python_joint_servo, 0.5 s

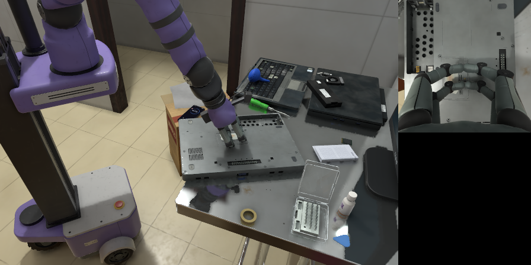R joints 72 51 23 111 16 1 31, 433 -400 752, 42 -13 -90, -29 -96 0, 0, tips 18 -8 130, 18 6 130, -18 8 130, -18 -7 130. Torso joints 504. Camera 86 -945 1311, 30 71 -64, 92 -39 -1
arm.servo_j([1.253, 0.890, 0.395, 1.933, 0.285, 0.012, 0.536])
arm.gripper.move(0.000)
arm.move_thumb(0.018, -0.008, 0.130)
arm.move_index(0.018, 0.006, 0.130)
arm.move_middle(-0.018, 0.008, 0.130)
arm.move_ring(-0.018, -0.007, 0.130)
torso.move(0.504)

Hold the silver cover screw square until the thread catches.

arm.servo_j([1.914, 1.344, 0.888, 2.151, -0.341, -0.443, 0.459])
arm.move_index(0.018, 0.004, 0.128)
arm.move_middle(-0.018, 0.005, 0.128)
arm.move_ring(-0.018, -0.004, 0.129)
